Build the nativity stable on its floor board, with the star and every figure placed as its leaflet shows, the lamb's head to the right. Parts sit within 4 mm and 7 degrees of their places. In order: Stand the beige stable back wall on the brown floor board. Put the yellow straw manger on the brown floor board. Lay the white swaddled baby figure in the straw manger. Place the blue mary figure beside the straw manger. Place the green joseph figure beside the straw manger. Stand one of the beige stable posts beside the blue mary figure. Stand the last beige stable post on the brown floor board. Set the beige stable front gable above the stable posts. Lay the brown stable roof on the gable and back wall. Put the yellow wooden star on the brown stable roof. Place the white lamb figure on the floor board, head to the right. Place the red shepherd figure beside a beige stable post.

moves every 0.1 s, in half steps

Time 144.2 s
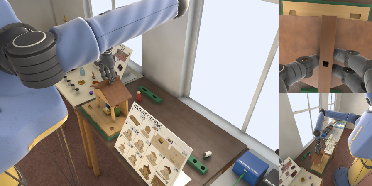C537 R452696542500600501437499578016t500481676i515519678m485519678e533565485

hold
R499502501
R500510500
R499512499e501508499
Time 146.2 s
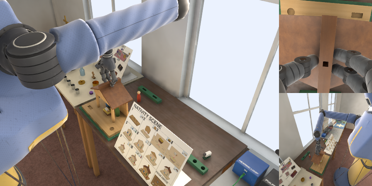C537 R452700542499600501437498577024t500476677i515522678m485522678e533568485

Rt500495500i500505500
hold
Rm500501500
hold
hold
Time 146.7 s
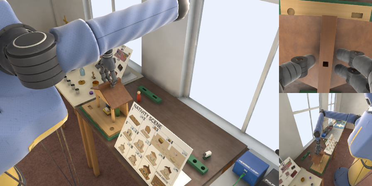C537 R452700542499600501437498577034t500471677i515527678m485528678e533568485

R497478500
R497460500
R503450500
R511450497e509464483
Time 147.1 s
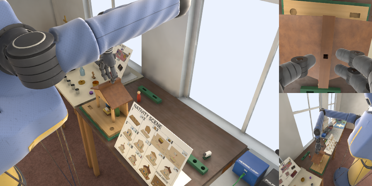C537 R453693542499600502437498577034t500471677i515527678m485527678e534564483

R524460488
R542474477
R563488462
R579492452500496500500e556492419
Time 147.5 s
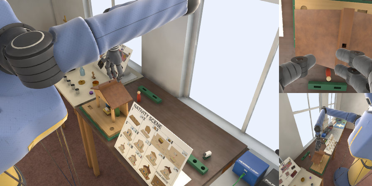C537 R465687536499600502436498577034t500471677i515527678m485527678e541559473

R586494446500482500500e555488412
R586496443500470500500e550492411
R586500440499466499500e549494406
R586504440499466499500e545494405
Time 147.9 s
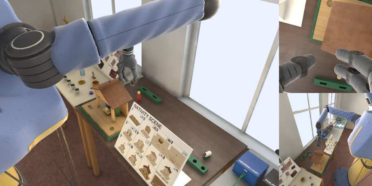C537 R485688524499600502421498561034t500471677i515527678m485527678e552556454

R585506439499464499500e541496403
R582506438499464499500e538500403
R582508436499466499500e532504406
R584510434499466499500e529502403
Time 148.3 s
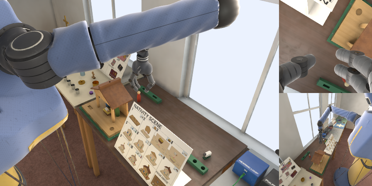C537 R504690510498600501408498538034t500471677i515527678m485527678e560555433

R580512433499464499500e525504404
R577514433500464497500t500501500e521508406
R575514431500466497500i500499500m500499500e518510403
R575516428499466499500e518530394
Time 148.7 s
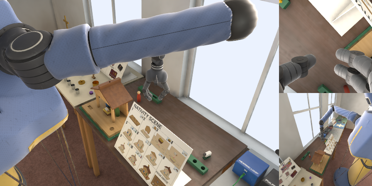C537 R522693495499600501401499512033t500472677i515527678m485527678e565556411

R577518430499464499500e517544387
R575522428500464497500e510538397
R575524428500466497500e502522410
R571526430500466497500e499526409
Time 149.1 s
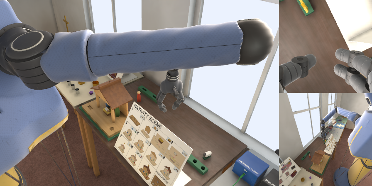C537 R540699480499600500401499485032t500472677i515526678m485527678e568563389

R567532428500464497500e497540409
R564538428499464499500e495550408
R558548428499464499500e492550419
R551558432500466497500e492534436
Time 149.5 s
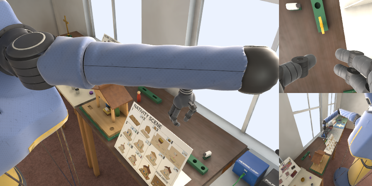C537 R554709464499600500409499459032t500472677i515526678m485527678e567572370

R540568440501466499500
R530574453501468499500t500501500
R518572467500474497500i500499500m500499500e495546480
R510558482502482496500e496546487
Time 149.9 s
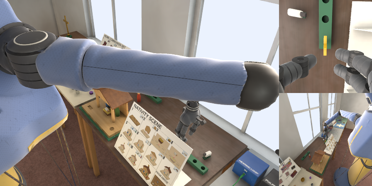C537 R560723455499600499419499441031t500473677i515526678m485526678e566579363

R503544492501490499500e499530499
R500526497e500516503
R497510500e501504504
Re500502500
